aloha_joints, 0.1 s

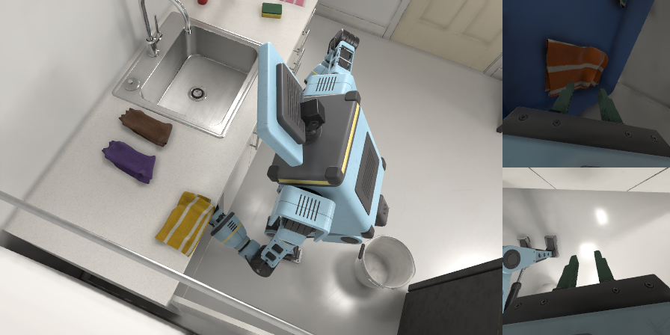R joints 5 91 -43 129 26 -41 60, 171 -414 555, 1 1 -100, 17 -99 -1, 30. L joints 38 19 -18 107 9 -59 108, 564 216 624, 71 -13 -69, 69 -6 72, 44. Torso joints 301. Base. Camera 199 672 2173, 7 -43 -90, -95 -31 7
[0.659, 0.338, -0.320, 1.872, 0.164, -1.025, 1.885, 0.40, 0.083, 1.580, -0.756, 2.255, 0.458, -0.721, 1.054, 0.28, 0.301, 0.000, 0.000, 0.000]

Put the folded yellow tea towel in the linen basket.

[0.617, 0.346, -0.307, 1.917, 0.144, -1.022, 1.894, 0.40, 0.083, 1.581, -0.757, 2.256, 0.455, -0.721, 1.056, 0.28, 0.301, 0.000, 0.000, 0.000]
